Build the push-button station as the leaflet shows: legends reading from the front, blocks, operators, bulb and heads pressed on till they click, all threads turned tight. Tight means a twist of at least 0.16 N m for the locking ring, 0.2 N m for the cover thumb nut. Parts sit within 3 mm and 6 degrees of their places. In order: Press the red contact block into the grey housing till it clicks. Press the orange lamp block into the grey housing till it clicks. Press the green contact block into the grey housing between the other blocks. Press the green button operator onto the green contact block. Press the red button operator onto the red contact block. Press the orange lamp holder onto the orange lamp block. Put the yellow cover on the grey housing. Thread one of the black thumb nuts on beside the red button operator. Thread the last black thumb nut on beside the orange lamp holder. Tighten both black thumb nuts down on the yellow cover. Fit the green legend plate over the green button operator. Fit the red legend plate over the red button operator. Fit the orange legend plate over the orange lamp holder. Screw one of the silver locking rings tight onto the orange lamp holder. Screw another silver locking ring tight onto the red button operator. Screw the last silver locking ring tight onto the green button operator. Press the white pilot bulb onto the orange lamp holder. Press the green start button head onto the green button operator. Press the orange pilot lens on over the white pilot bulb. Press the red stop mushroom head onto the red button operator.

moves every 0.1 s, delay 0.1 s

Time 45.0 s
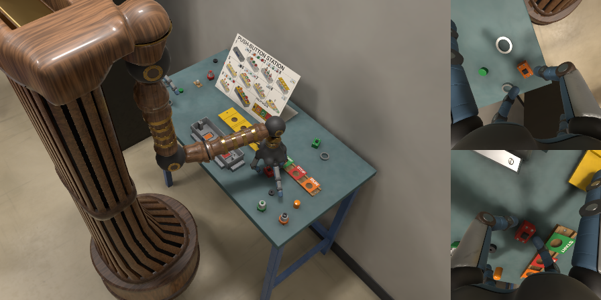C551 R554858512500600500596500527052t500464679i643500660m500535679r354500657e455792477 L417842630500600500447499415052t500536679i646500657m500465679r354500657e329784576

hold
hold
R500499499
Re503500497
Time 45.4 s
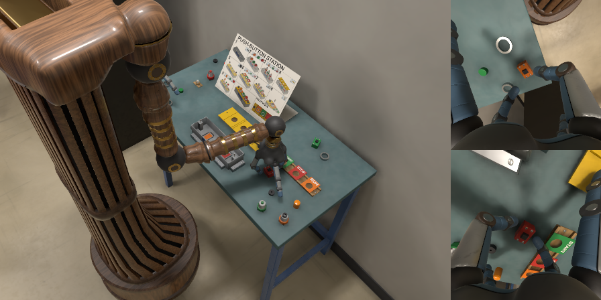C551 R554858512500600500596500527052t500464679i643500660m500535679r354500657e455792476 L417842630500600500447499415052t500536679i646500657m500465679r354500657e329784576

hold
hold
hold
hold
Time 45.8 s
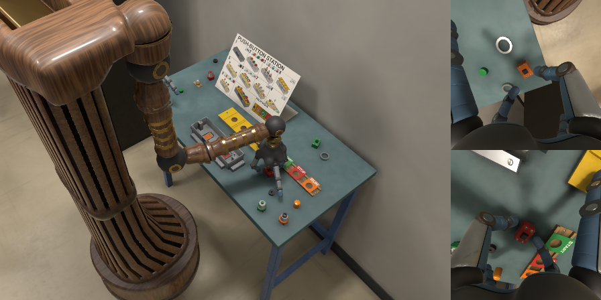C551 R554858512500600500596500527052t500464679i643500660m500535679r354500657e456792475 L417842630500600500448499415052t500536679i646500657m500465679r354500657e329784576

Re502500496
hold
hold
hold
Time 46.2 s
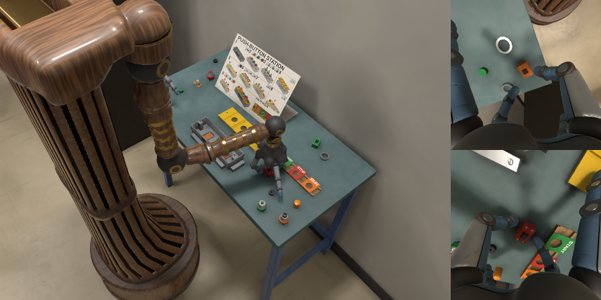C551 R554858512500600500596500527052t500464679i643500660m500535679r354500657e456792474 L417842630500600500447499415052t500536679i646500657m500465679r354500657e329784576

Re502500497
hold
hold
Re502499496
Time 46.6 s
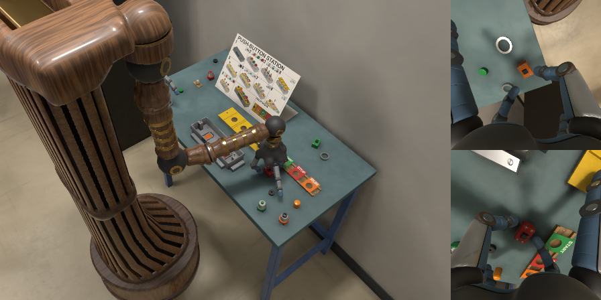C551 R554858512500600500596500527052t500464679i643500660m500535679r354500657e457792473 L417842630500600500447499415052t500536679i646500657m500465679r354500657e329784576

hold
hold
Re503500496
hold
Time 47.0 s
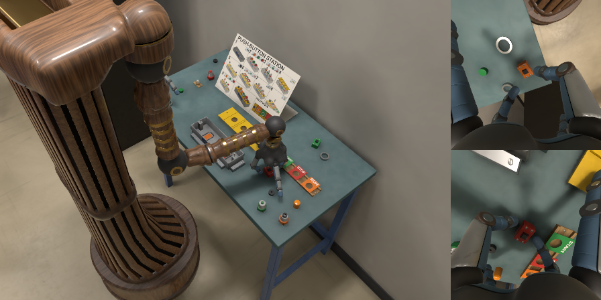C551 R554858512500600500596500526052t500464679i643500660m500535679r354500657e457792472 L417842630500600500448499415052t500536679i646500657m500465679r354500657e329784576

Re503500495
hold
Re503499494
R500499498e504499492
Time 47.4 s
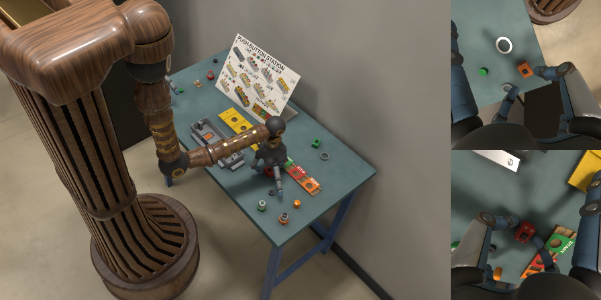C551 R554858512500600500596500526052t500464679i643500660m500535679r354500657e458792470 L417842630500600500447499415052t500536679i646500657m500465679r354500657e329784576

Re505499492
Re505499492
Re505499490
Re506498488
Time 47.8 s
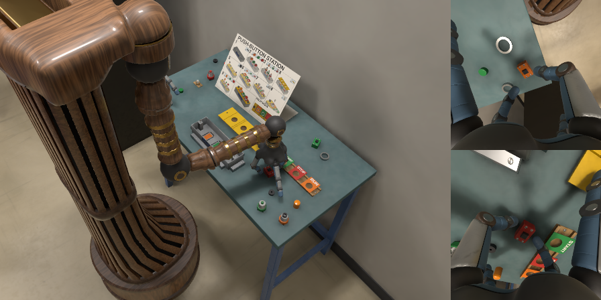C551 R554857512500600500596500527052t500464679i643500660m500535679r354500657e460791466 L417842630500600500447499415052t500536679i646500657m500465679r354500657e329784576

Re507498487
Re508497485
Re510496484
Re511495483
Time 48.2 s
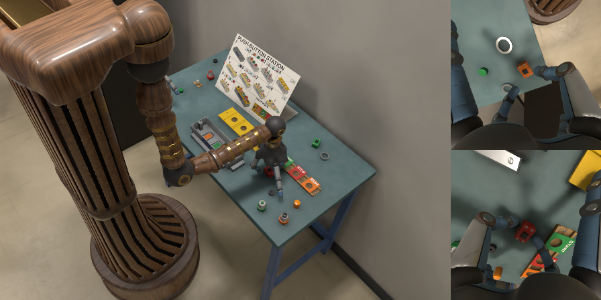C551 R554858512500600500596500526052t500464679i643500660m500535679r354500657e464790459 L417842630500600500447499415052t500536679i646500657m500465679r354500657e329784576

Re512495482
Re513495481
Rt500505500i503500498m500495500e510495486
R499499499501501500500
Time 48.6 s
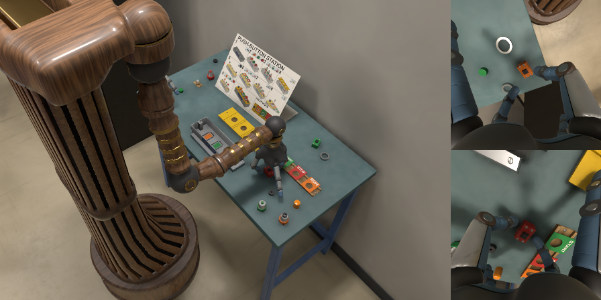C551 R554858512500600500596500527052t500464679i644500660m500535679r354500657e469788451 L417842630500600500447499415052t500536679i646500657m500465679r354500657e329784576

Rm500495500
R499499500500500500500t500505500m500495500
Rm500495500
Rt500504500m500495500
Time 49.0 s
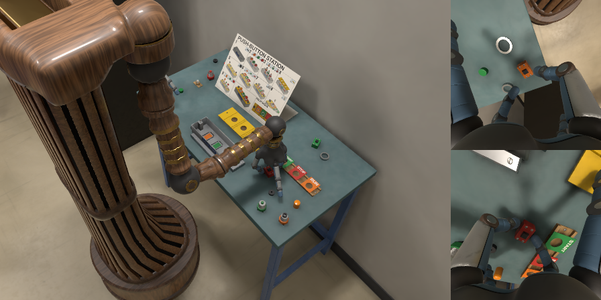C551 R554857512500600500597500526039t500471679i646500658m500529679r354500657e470787450 L417842630500600500448499415052t500536679i646500657m500465679r354500657e329784576

Rt500505500m500494500
Rm500494500
Rt500505500m500494500
Rt500501500m500498499
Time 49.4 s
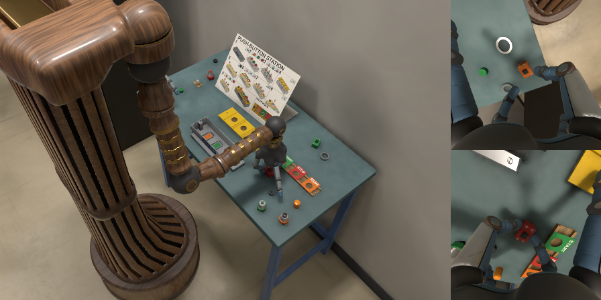C551 R554857512500600500597500526029t500475679i646500657m500524680r354500657e470787450 L417842630500600500447499415052t500536679i646500657m500465679r354500657e329784576

R499497499500499500500t500507496i497500503m500489493r503500503
R499492499500495500500t500513492i493500506m500479487r507500506
R498484500500489500500t500518489i492500506m500474484r507500506
R496475501500484500500t500517490i492500506m501476486r508500506
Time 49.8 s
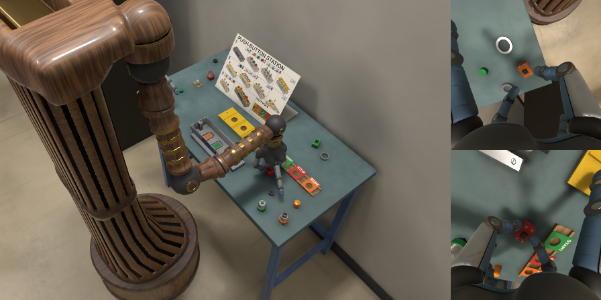C551 R554855512500600500595500531025t500477678i642500661m499522678r358500661e470787449 L417842630500600500447499415052t500536679i646500657m500465679r354500657e329784576

R487473507500476500500i492500506r508500506e514492479
R474477515500467500500t500516491i492500505r508500506e516488474
R465484520500461500500i492500505r508500505e517487474
R461490522500458501500i492500505r508500505e520486477
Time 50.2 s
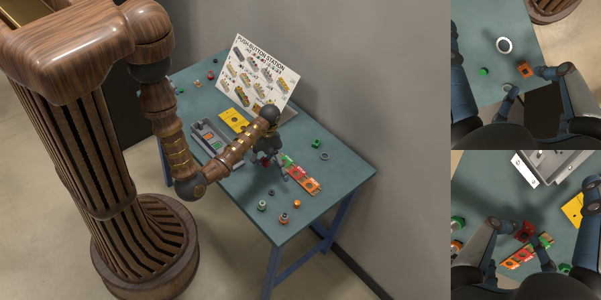C551 R546844517501600500573499568024t500478678i632500668m499522678r367500668e476783440 L417842630500600500448499415052t500536679i646500657m500465679r354500657e329784576

R460496523500457501500i492500505r508500505e523486482
R460499523500456501500i492500505r508500505e526485487
R459500522500457502500i491500504r508500504e527486491
R458500522501458502500i492500504m502476486e528487496
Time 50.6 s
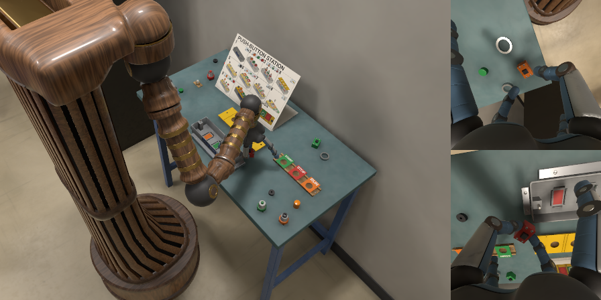C551 R528843527501600499515500599024t500478678i623500674m499522678r376500674e486777431 L417842630500600500448499415052t500536679i646500657m500465679r354500657e329784576

R459500519501462501500e525489500
R461501515500469501500r504500502e517494503
R467501508500477501500e505499503
R476501501501485501500
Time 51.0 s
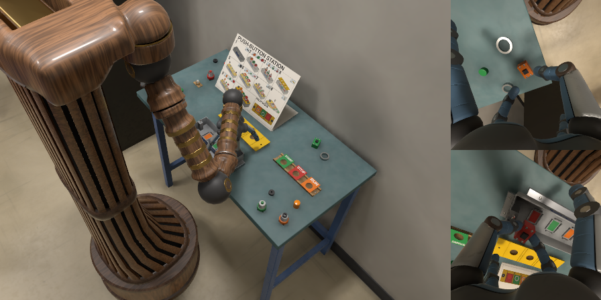C551 R511843534501600500463501593024t500478678i616500677m499522678r382500676e496772431 L417842630499600500447499415052t500536679i646500657m500465679r354500657e329784576

R486500498501493501500
R494500498500498501500
hold
hold
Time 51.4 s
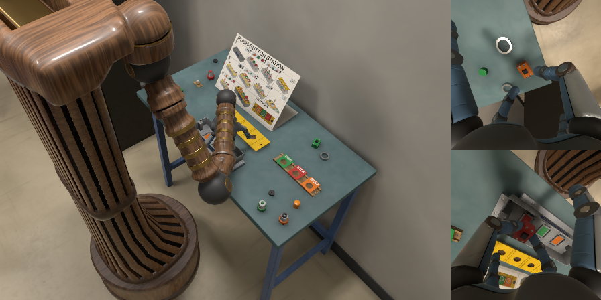C551 R506844534500600500453500588024t500478678i616500677m499522678r384500677e497771430 L417842630500600500448499415052t500536679i646500657m500465679r354500657e329784576

hold
hold
hold
hold
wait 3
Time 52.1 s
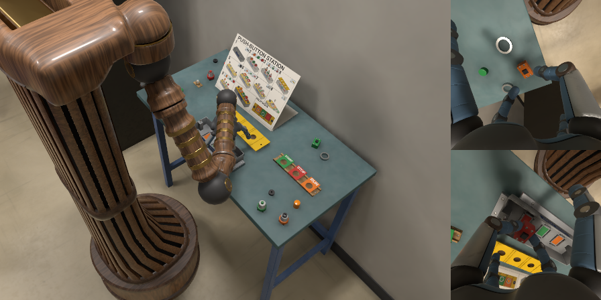C551 R506844534499600500453500588024t500478678i616500677m499522678r384500677e497771430 L417842630500600500447499415052t500536679i646500657m500465679r354500657e329784576

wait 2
R499504502500499497500 L501512499501502500500
R499509503499498495500 L503525498501503499500
R498511502498498494500 L502528498500503499500
R498510501498498494500 L501525498e498499503
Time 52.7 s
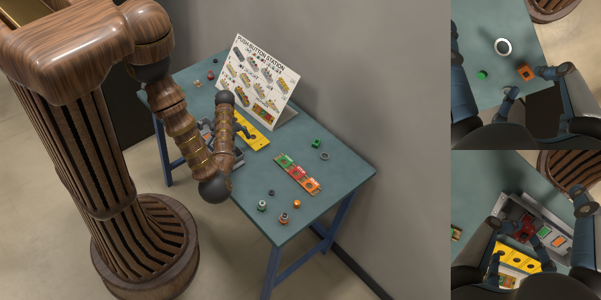C551 R506846535503600499452502588024t500478678i616500677m499522678r384500677e497772431 L418848630500600500446500416052t500536679i646500657m500465679r354500657e328784576

R498511500498498494500 L500519499
R498511499498497494500 L499512499
R499512499499498495500 L499505499
R499512499 L499501499
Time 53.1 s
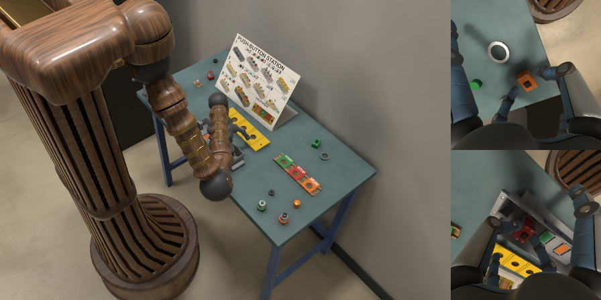C551 R506851535512599496449509586024t500478678i616500677m499522678r384500677e498772434 L418857630500600500444500417052t500536679i646500657m500465679r354500657e328784577

R499510499500500499500
R499506499
R497502498
R495501497m503476486
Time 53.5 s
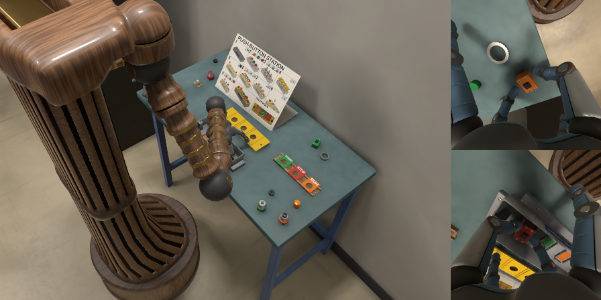C551 R506856535515599496449511585024t500478678i616500677m499522678r384500677e497773434 L418857630500600500444500417052t500536679i646500657m500465679r354500657e328784577

R496501498
R496501500
R497502500501500503500
R499503500502500506500e502498498
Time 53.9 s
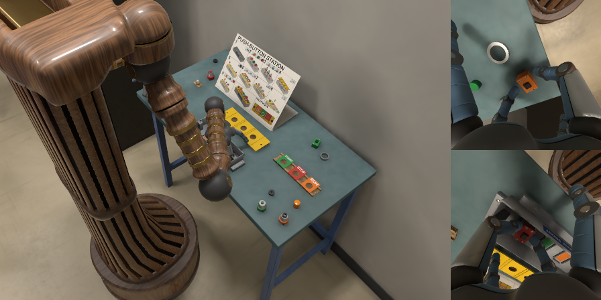C551 R505856535515599496449511586024t500478677i616500677m499522678r384500677e497773434 L418857630500600500444500417052t500536679i646500657m500465679r354500657e328784577

R500502499502501506500
R500503499501502504500
R500505499501502502500
R501507500
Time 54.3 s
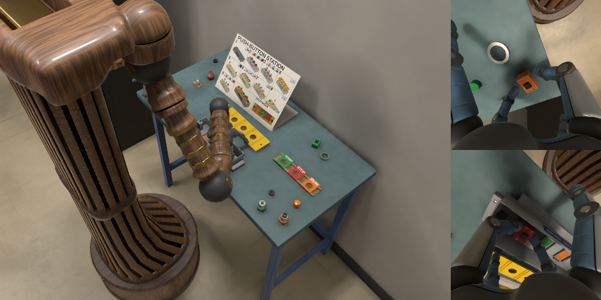C551 R505857535508600498450506587024t500478678i616500677m499521678r384500677e497773433 L418857629500600500444500417052t500536679i646500657m500465679r354500657e328784577

R502509500500500500500
R502510499m501476486
hold
hold
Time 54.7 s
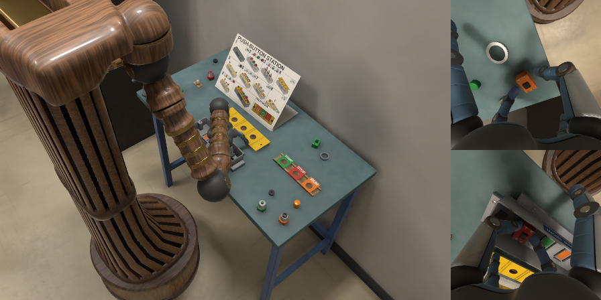C551 R505857535508600498451506587024t500477678i616500677m499521677r384500677e497773433 L417857630500600500444500417052t500536679i646500657m500465679r354500657e328784577

R503506498
R503502498
R502500499
R501500499
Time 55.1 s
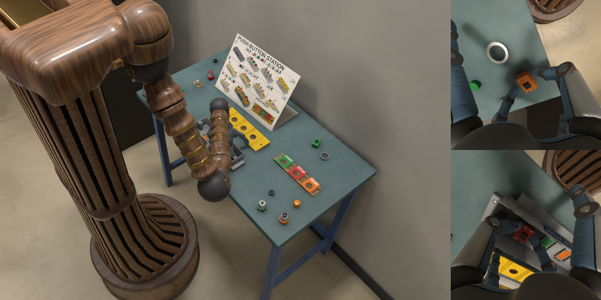C551 R506857535508600498451506587024t500477678i616500677m499521677r384500677e497773433 L418857630500600500444500417052t500536679i646500657m500465679r354500657e328784577

R500499499
hold
hold
hold
hold
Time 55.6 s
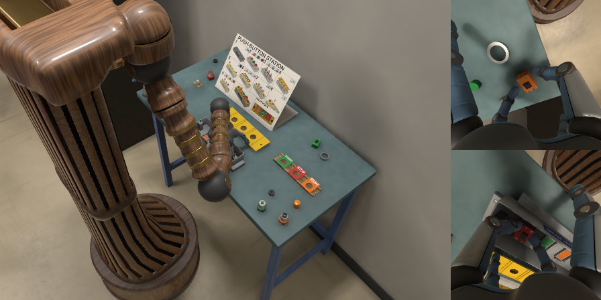C551 R506857535508600498451506587024t500477678i616500677m499521677r384500677e497773433 L418857630500600500444500417052t500536679i646500657m500465679r354500657e328784577

L500500499
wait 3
Re496501500
Re487506500
Re479510500 L500500499
Re477511501
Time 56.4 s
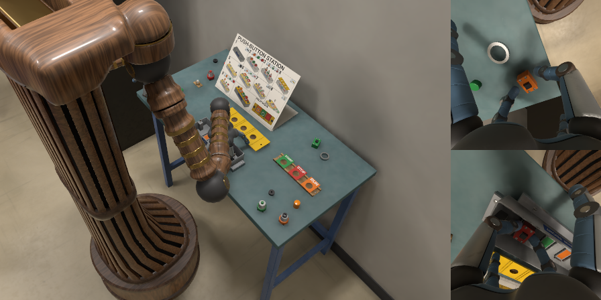C551 R506857535508600498451506587024t500477678i616500677m499521677r384500677e494774433 L418857630500600500444500417052t500536679i646500657m500465679r354500657e328784577

R500500499e477510502
Re478509503
Re478508503
Re478508504
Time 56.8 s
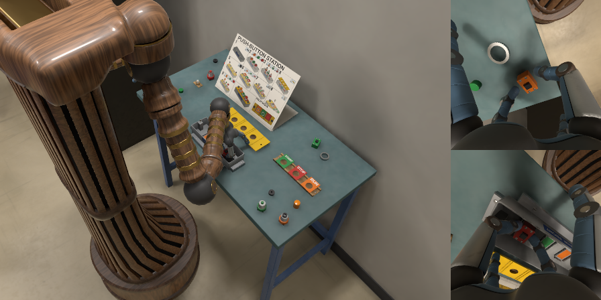C551 R506857535508600498451506587024t500477678i616500677m499521677r384500677e484779434 L418857629500600500444500417052t500536679i646500657m500465679r354500657e328784577

Re479508504
Re480507505
Re481506505
Re481506506
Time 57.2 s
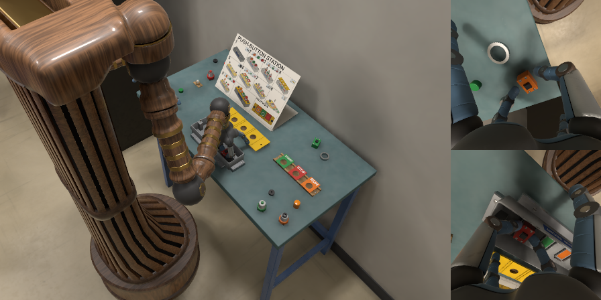C551 R506857535508600498451506587024t500477678i616500677m499521677r384500677e474782436 L418857629500600500444500417052t500536679i646500657m500465679r354500657e328784577

Re481506506
Re482505506
Re483505507
Re484505507
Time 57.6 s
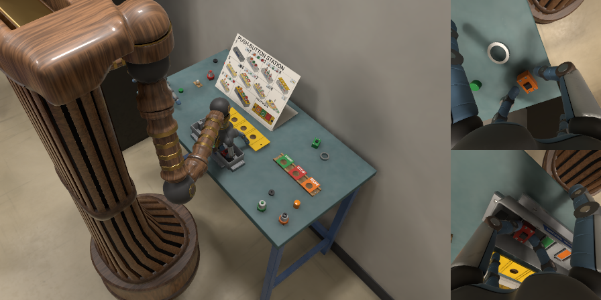C551 R506857535508600498451506587024t500477678i616500677m499521677r384500677e466784438 L418857630500600500444500417052t500536679i646500657m500465679r354500657e328784577

Re484504507
Re485504507
Re486503507
Re486503507
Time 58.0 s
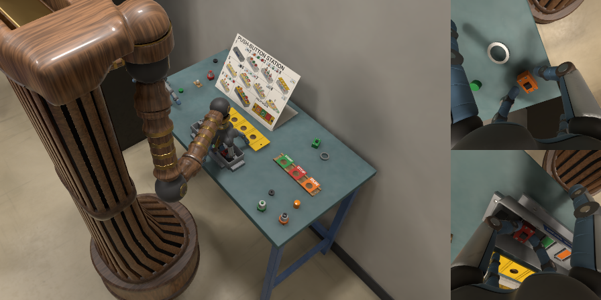C551 R506857535508600498451506587024t500477678i616500677m499521677r384500677e459786441 L418857629500600500444500417052t500536679i646500657m500465679r354500657e328784577

Re486503508
R499500499e487503508
Re487502507
Re488502508
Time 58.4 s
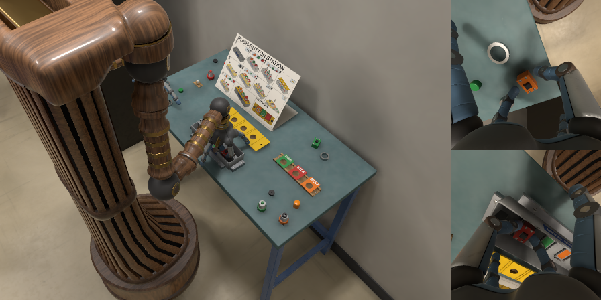C551 R506857535508600498451506587024t500477678i616500677m499521677r384500677e453788444 L418857630500600500444500417052t500536679i646500657m500465679r354500657e328784577

Re488502508
Re489502508
Re489502508
Re489502508
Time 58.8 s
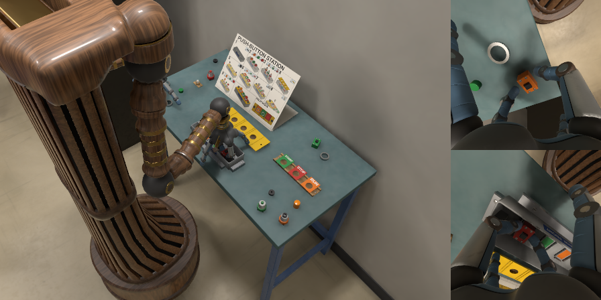C551 R506857535508600498451506587024t500477678i616500677m499521677r384500677e447788447 L418857630500600500444500417052t500536679i646500657m500465679r354500657e328784577

Re490501508
Re490501508
Rm502476486e490501508
Re491501508
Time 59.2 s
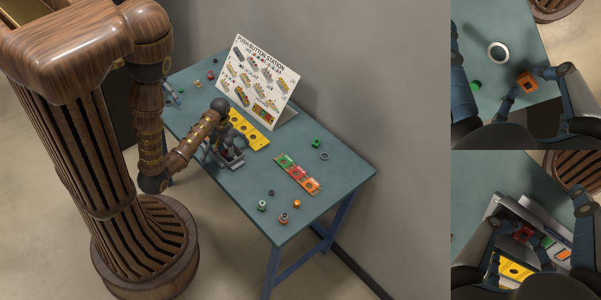C551 R506857535508600498451506587024t500477678i616500677m499521677r384500677e442789450 L418857630500600500444500417052t500536679i646500657m500465679r354500657e328784577

Re491501508
Re491501508
Re491500508
Re491500508
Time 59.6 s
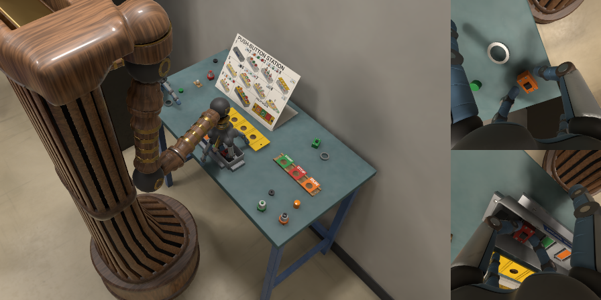C551 R506857535508600498451506587024t500477678i616500677m499521677r384500677e438789453 L418857630500600500444500417052t500536679i646500657m500465679r354500657e328784577

Re492500508
Re492500508
Re492500509
Re492500509
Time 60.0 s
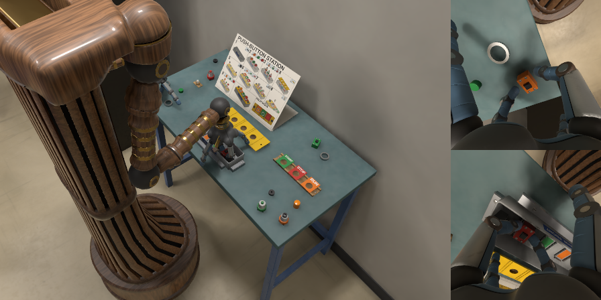C551 R506857535508600498451506587024t500477678i616500677m499521677r384500677e434789456 L418857630500600500444500417052t500536679i646500657m500465679r354500657e328784577

Re492500509
Re492500509
Re492500509
Re492500509
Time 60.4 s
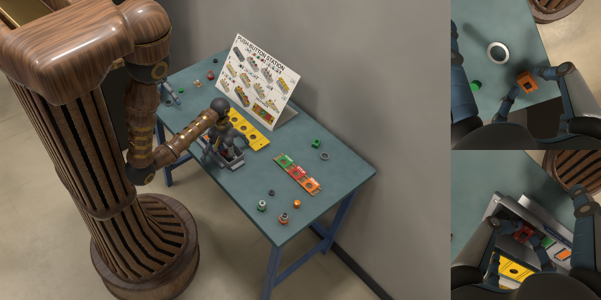C551 R506857535508600498451506587024t500477678i616500677m499521677r384500677e430789460 L418857630500600500444500417052t500536679i646500657m500465679r354500657e328784577

Re492500509
Rt500510495m502485492e493499509 Lt500495500m500504500
R499500499501501501500t500502499m500497499 L500499499500501500500m500505500
Rt500499500m500501500e497500505 Lt500494500
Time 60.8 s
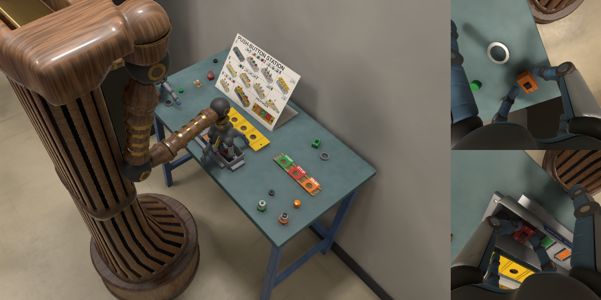C551 R506857535508600498451506587025t500476678i616500677m499521677r384500677e426789464 L418857630500600500444500417050t500535679i646500657m500465679r354500657e328784577

Rt500499500m500502500 Lt500494500m500505500
R500498499500499500500t500499499m500502499 L499499499500499500500t500495500m500505500
R500492499t500498499m500503500 L499499499500500500500t500494500m500505500
R503483499t500495499i510500495m500507500r490500495 Lt500494500m500505500
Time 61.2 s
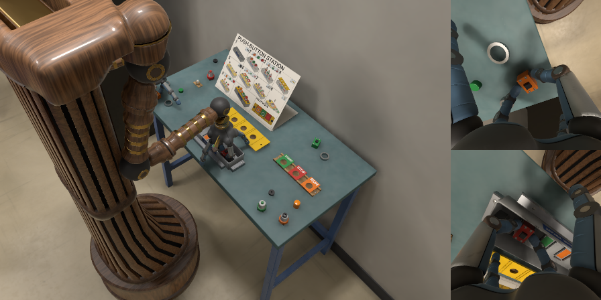C551 R506857535508600498452506587029t500474679i616500677m499522677r384500677e425789465 L418857630500600500444500417036t500527679i646500657m500471679r354500657e328784577

R511475500t500494500i519500490m501507501r483500491 L500499499501500500500t500494500m500505500
R524473503500499501500t500497500i520500488m501506501r477500486 Lt500494500m500505500
R541479506500498501500t500499501i516500489r481500487 Lt500497498i500500501m500505498r500500501
R554487508500495501500i511500491m500502501r490500492 L500498499t500491494i497500503m500515492r503500503
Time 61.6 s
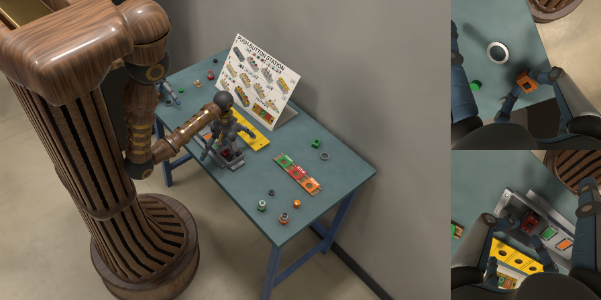C551 R511847536508600498451505587041t500468678i633500668m500529678r368500669e430790467 L418857630500600501444501417028t500522680i646500657m500475680r354500657e328784577

R559493508500490501500i512500490r494500494 L500492499t500485490i493500506m500524485r507500506
R559495508500486501500r495500496 L500483498500501500500t500482489i492500506m500526484r508500506
R557496507499484501500i505500496 L499474498500504500500t500482490i492500506r508500506
R557498507499483501500i502500498 L502466496500509500500i492500506r508500506e501499507
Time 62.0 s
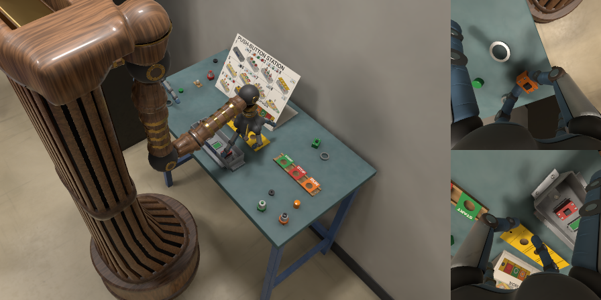C551 R536843540506600499439505579043t500468679i644500660m500531679r357500660e451792478 L418854630500600500443501418024t500521678i640500662m499477678r360500662e328784577

R557498507500481501500i501500499r499500499 L509460489500515500500i492500505r508500505e506500511
R557498508501480501500 L519462480500519501500i492500505m502525485r508500505e513503511
R557499508501480500500 L528473470500522501500i492500505r508500505e520505511
R557499507500480500500 L534486463499524501500i492500505r508500505e524506510
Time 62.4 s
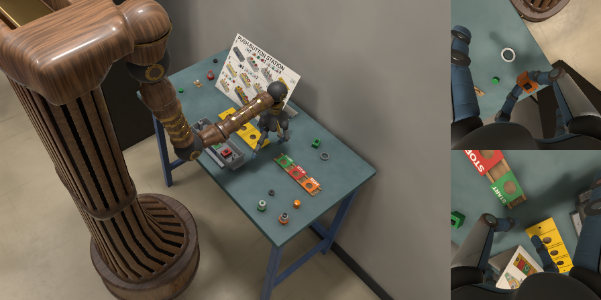C551 R562843544503600499418503558043t500468679i645500658m500531679r354500658e474789488 L422837625501600501427501432024t500521678i631500669m499477678r369500669e329784581

R557498507500481500500 L536495461499525500500i492500505r508500505e526507508
R557498508501482500500 L537500461500526500500i491500504r509500504e528508505
R556498508501482500500 L536501462500526500500i492500504r508500504e531508503
R554497508501484500500 L535501462499526500500e533507499
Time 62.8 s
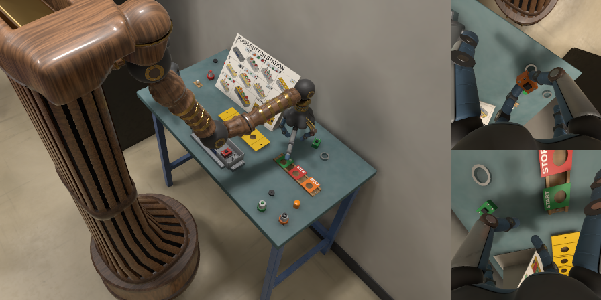C551 R588843548501600499405501531043t500468679i646500658m500531679r354500657e497780496 L439834609500600500407500464024t500521678i621500674m500477678r379500674e339787584

R548498507501488499500 L535501462499527500500
R539498506501491499500 L535501462500527499500
R526498503501495499500 L535500462500526499500
R514498502 L534500462500526499500
